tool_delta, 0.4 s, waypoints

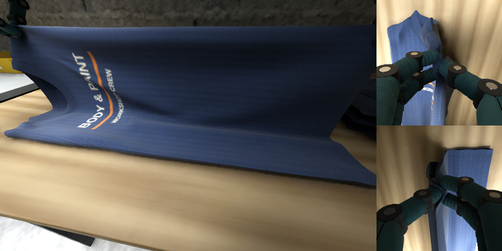R 273 1 212, -1 100 1, -15 1 -99, 0, tips 0 -5 146, 12 9 147, -12 9 147. L -349 -1 315, 0 100 0, 16 0 99, 0, tips 0 6 145, 12 -8 147, -12 -7 146. Base. Head 5 38. Camera 184, 0 61 79, 100 0 0

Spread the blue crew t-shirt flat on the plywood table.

R500529473499500500500t500525485i500480491m500479490 L500471471500501500500t500476486i500520490m500518491 E499500
